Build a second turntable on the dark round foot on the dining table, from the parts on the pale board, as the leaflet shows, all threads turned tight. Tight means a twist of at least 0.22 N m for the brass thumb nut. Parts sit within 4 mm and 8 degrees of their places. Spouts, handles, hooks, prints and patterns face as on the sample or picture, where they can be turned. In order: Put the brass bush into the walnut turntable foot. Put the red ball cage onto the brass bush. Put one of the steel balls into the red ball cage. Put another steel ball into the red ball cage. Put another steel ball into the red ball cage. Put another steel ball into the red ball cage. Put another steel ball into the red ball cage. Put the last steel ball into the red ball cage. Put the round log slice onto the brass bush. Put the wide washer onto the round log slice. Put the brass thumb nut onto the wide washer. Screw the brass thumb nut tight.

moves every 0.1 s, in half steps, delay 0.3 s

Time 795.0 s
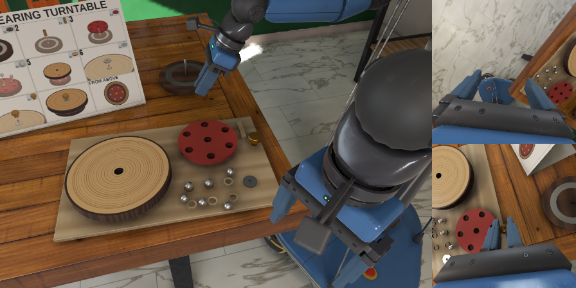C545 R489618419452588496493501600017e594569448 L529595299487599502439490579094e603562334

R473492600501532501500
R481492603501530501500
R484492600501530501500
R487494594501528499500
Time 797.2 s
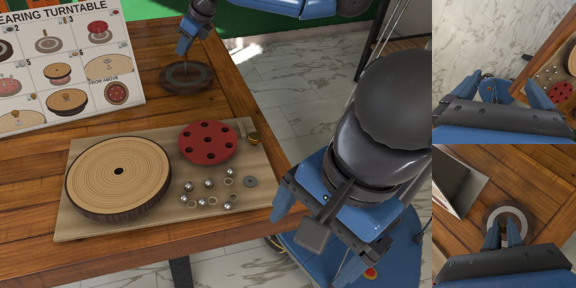C545 R475620470457587522545500589017e579570442 L529595299487599502439490579094e603562334

R501546499
R501538499
R500524500500500500510
R500510500
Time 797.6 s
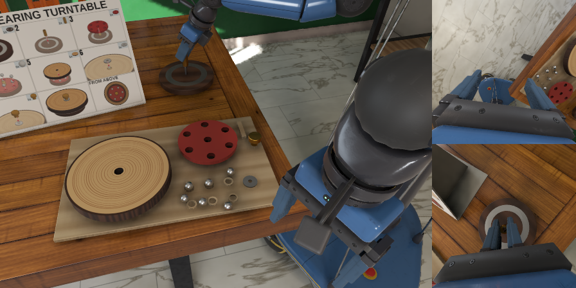C545 R475626470457588522545500589017e579570442 L529595299487599502439490579094e603562334

hold
hold
hold
hold
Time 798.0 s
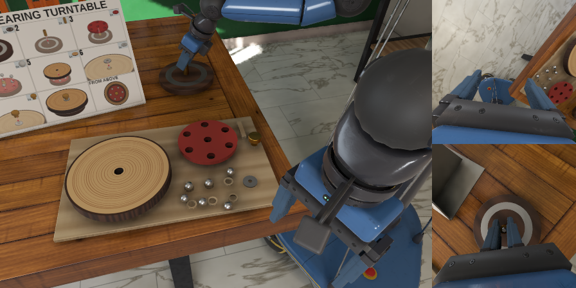C545 R475632470457587522545500589017e578570442 L529595299487599502439490579094e603562334

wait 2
R501484501
R501466501
R500458500
R500460497500500500492
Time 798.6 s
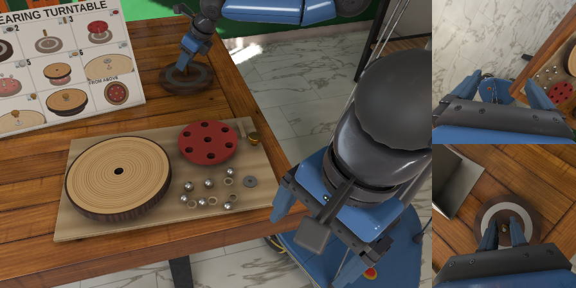C545 R475632470457587522545500589027e578570442 L529595299487599502439490579094e603562334

R501470490
R502482480501498501500
R507488452503492503500
R510492422502486504500
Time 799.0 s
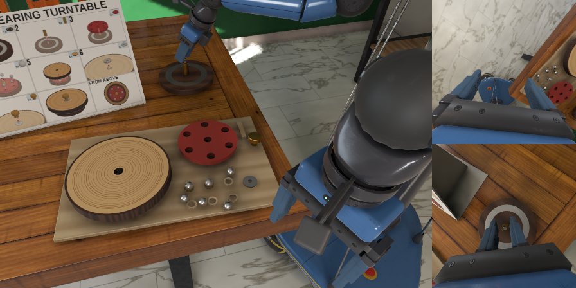C545 R475624470457587522545500589027e579570442 L529595299487599502439490579094e603562334

R512498402500482506500
R516504392500480506500
R518506389503480506500
R520506390500480506500
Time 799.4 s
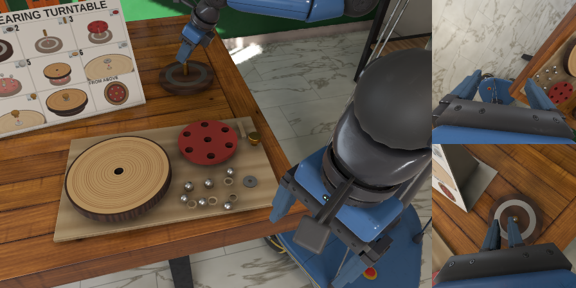C545 R476621459454586521540499592019e583570442 L529595299487599502439490579094e603562334

R523506390500478506500
R525508390500478506500
R527508391500478506500
R527508391500478506500
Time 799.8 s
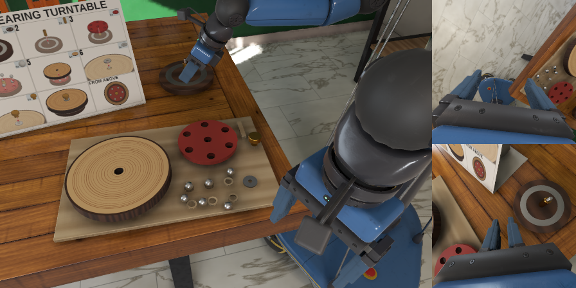C545 R480622435447584514526499597019e589570444 L529595299487599502439490579094e603562334

R527508391497478506500
R527510389497478506500
R527508391500478506500
R527508394500478506500
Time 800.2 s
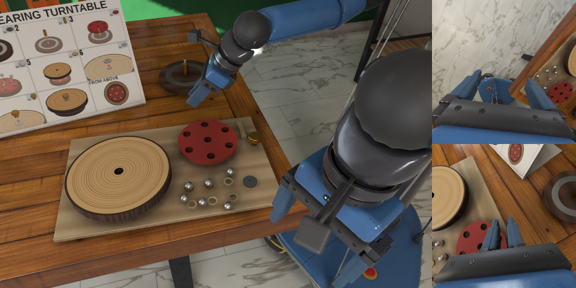C545 R486624410442581507509499600019e588570448 L529595299487599502439490579094e603562334

R523514410497482506500
R518520430497486503500
R512518454499492501500
R507514474499496501500
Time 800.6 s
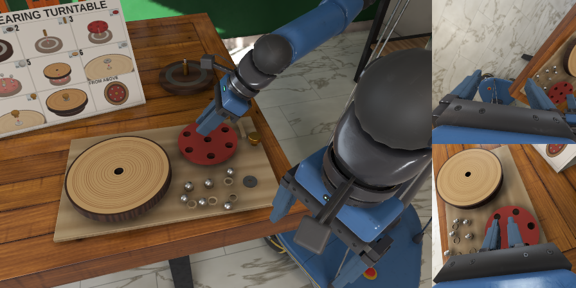C545 R492625386438578497493499600019e582570447 L529595299487599502439490579094e603562334

R504508490
R501504499500498500500
hold
hold
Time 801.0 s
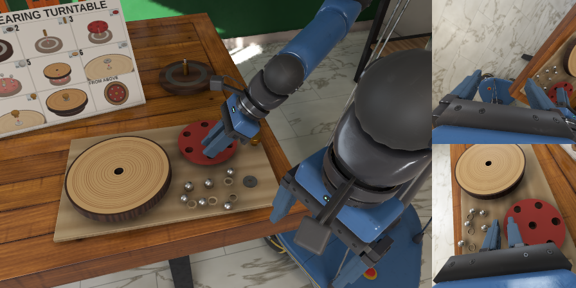C545 R495629375436577492486499599019e579570444 L529595299487599502439490579094e603562334

hold
R500508500
R500516500
R500522500
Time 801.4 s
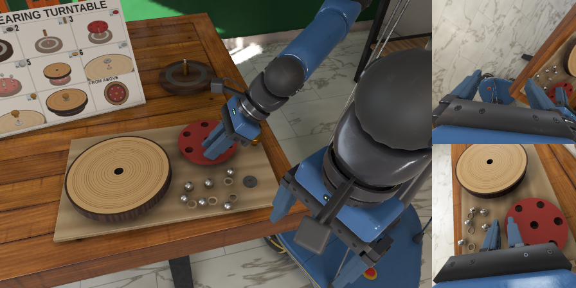C545 R495630375436577491485499599019e579570444 L529595299487599502439490579094e603562334

R500524500
R500520500
R499512499
hold
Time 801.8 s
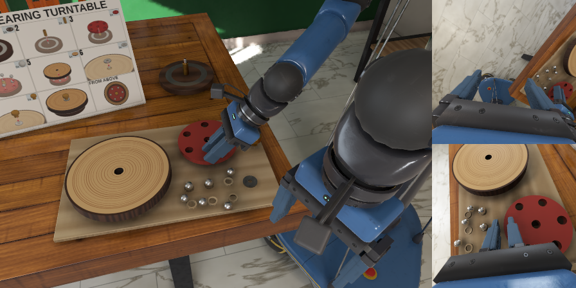C545 R495634375437577491485499599019e579570443 L529595299487599502439490579094e603562334

R500500500
R501500501500500500481
hold
hold
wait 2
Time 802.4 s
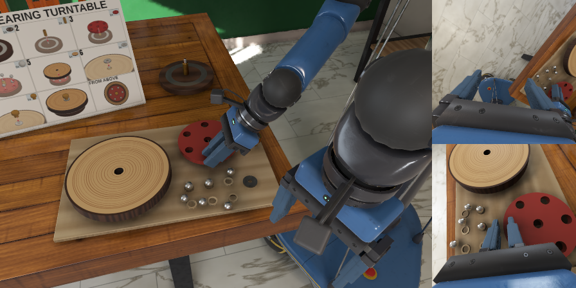C545 R495636375436577491485499599019e578570442 L529595299487599502439490579094e603562334

hold
R500496500
R500486500
R500474500
R500470500
